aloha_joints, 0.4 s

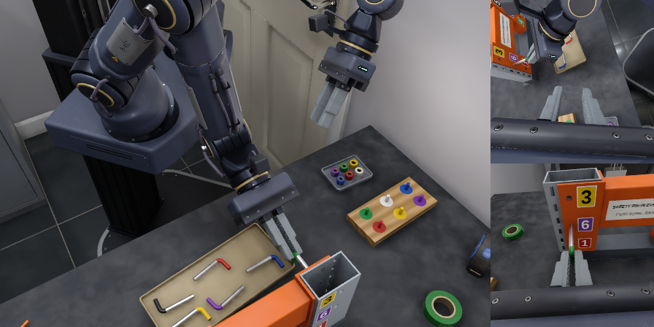R joints 3 39 -12 135 31 -66 166, 456 -359 121, 70 -54 -47, -60 -80 1, 7. L joints -30 47 -1 81 25 58 44, 444 -143 228, -22 -58 -78, -50 76 -42, 29. Torso joints 535. Camera 520 -758 792, -22 62 -75, 94 33 -1
[-0.521, 0.823, -0.017, 1.413, 0.439, 1.009, 0.762, 0.26, 0.047, 0.672, -0.206, 2.363, 0.538, -1.145, 2.893, 0.06, 0.535]

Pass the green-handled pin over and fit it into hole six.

[-0.521, 0.824, -0.017, 1.413, 0.439, 1.009, 0.761, 0.26, 0.103, 0.667, -0.165, 2.331, 0.526, -1.131, 2.855, 0.00, 0.536]
